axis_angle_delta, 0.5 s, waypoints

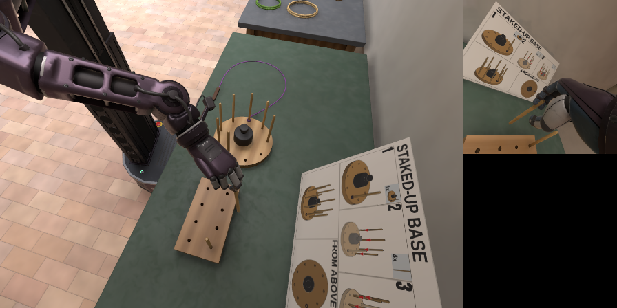R 498 -520 204, 21 -19 -96, 76 -58 29, 19, tips 12 23 104, 21 55 106, 5 54 105, -9 34 55, -18 33 50. Base. Camera 518 -707 628, -4 51 -86, 99 11 1

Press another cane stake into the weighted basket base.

position: -4.1 -10.7 -0.4; rotation: -0.08 -0.27 -0.96 11.8; gripper: 1.8; thumb: 0.0 0.0 0.0; index: -0.1 -0.3 -0.1; middle: 0.1 0.4 0.1; ring: 0.0 0.0 0.0; little: 0.0 0.0 0.0
base: 0.0 0.0 -0.1
